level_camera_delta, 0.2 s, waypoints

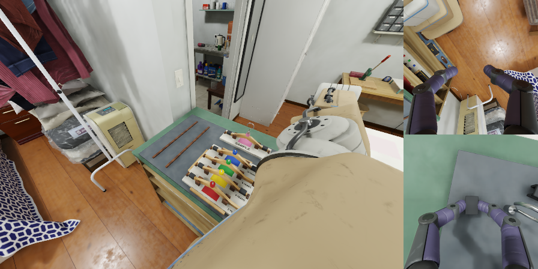R 606 620 379, 40 90 -20, -44 0 -90, 14, tips 0 -14 145, 0 16 146. L -436 422 -30, 0 100 -1, -91 0 -42, 41, tips 0 29 146, 0 -29 146. Base. Head -48 43. Camera 649, 0 68 73, 100 0 0

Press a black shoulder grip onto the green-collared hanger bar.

R499497502501500501486t500529483i500457472 L500500500i500499500
